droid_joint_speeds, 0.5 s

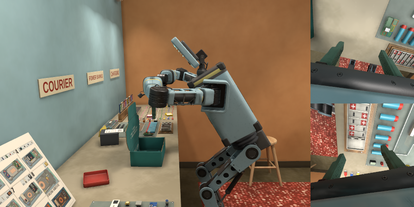R joints 141 43 -100 120 105 -86 -43, 429 -167 161, 1 0 -100, 88 48 1, 83. L joints 125 43 -82 121 98 -98 89, 425 170 159, 1 1 -100, 19 -98 0, 83. Torso joints 363. Base. Camera 72 1705 494, 21 -96 -16, -98 -21 -4

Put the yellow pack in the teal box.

[0.00, 0.00, 0.00, 0.00, 0.00, 0.00, 0.01, 0.24, 0.00, 0.01, 0.00, 0.01, 0.00, 0.00, 0.00, 0.25, 0.000, 0.029, -0.180, -0.041]
